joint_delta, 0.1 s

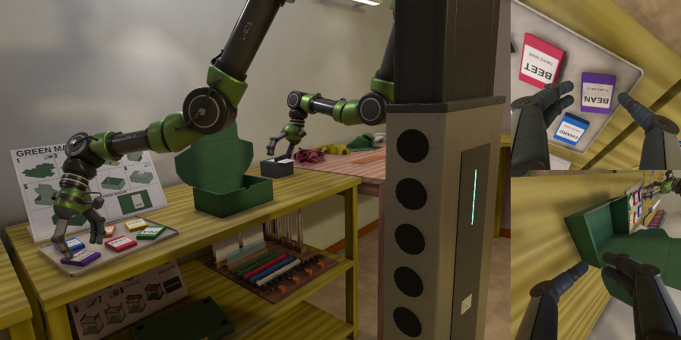R joints -3 10 92 10 -100 -78, 546 -72 152, 10 76 -64, 8 63 77, 20, tips 0 -19 145, 12 18 147, -12 18 147. L joints 43 25 58 -38 -79 -93, 433 632 44, 2 -3 -100, -56 83 -4, 63, tips 0 41 145, 12 -40 146, -12 -40 147. Torso joints 754. Base. Camera -451 712 373, 80 -56 -21, -58 -81 -7

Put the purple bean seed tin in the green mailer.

R500500500500500500501t500500500i500501500m500500500 L500506464496526521500t500500500i500500500m500500500 B500500500
